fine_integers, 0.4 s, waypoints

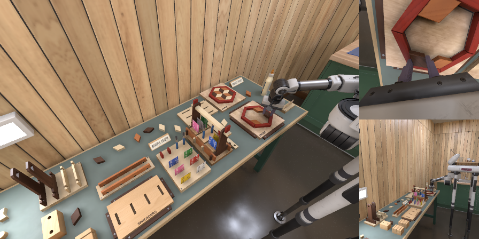R 571 -158 52, 8 -15 -98, 87 49 0, 33. Base. Camera 243 703 809, 58 -38 -72, -58 -82 -4
57124,-15783,5175,15122,25779,-1383,3290,0,0,0

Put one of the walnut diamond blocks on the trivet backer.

57273,-15673,5067,15140,25758,-1411,4790,-2,-9,1
